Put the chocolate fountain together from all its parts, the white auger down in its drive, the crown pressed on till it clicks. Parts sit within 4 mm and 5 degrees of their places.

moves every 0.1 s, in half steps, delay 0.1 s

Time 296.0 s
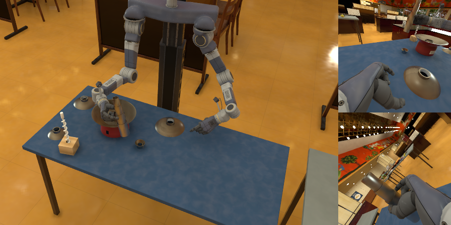C541 R452775556591494459459500409023t512521624i514572625m506545563r490543556l478542551e453789669 L558822591447573543564500577049t515497624i515409625m506456574r490460566l478461560e604783664

hold
hold
R496490519501498502500 L484498509500502500500
R490480537503496507500 L464498518500506500500
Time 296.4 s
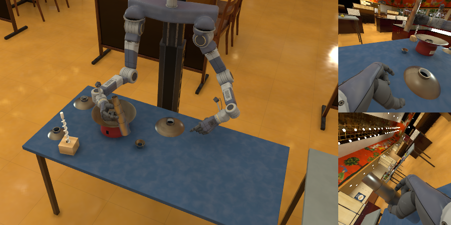C541 R452774556591492460460500408023t513521624i514572625m506545563r490543556l478542551e453789669 L558822591448573543564500577049t515497624i515409625m506456574r490460566l478461560e604783664

R483474560505492511500 L443496530500508500500
R477474576506490515500 L429496536500510500500
R474486588508488518500 L417496539500512500500e478514510
R473500593506486519500 L413496541500514500500e479512507
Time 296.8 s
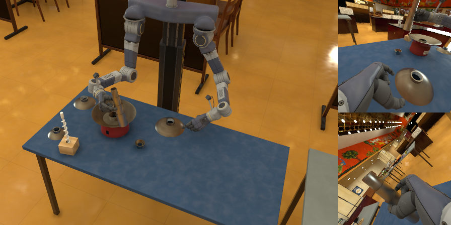C541 R448770570594502465465500406023t513521624i514572625m506545563r490543556l478542551e451791674 L544822597450573547569500573049t515497624i515409625m506456574r490460566l478461560e599786667

R475516588506486519500 L417498539498512501500e476514506
R478526578507488516500 L423498539498512501500e477512503
R483526560506490513500 L441498530500508500500
R489520540501492508500 L461498520500506500500
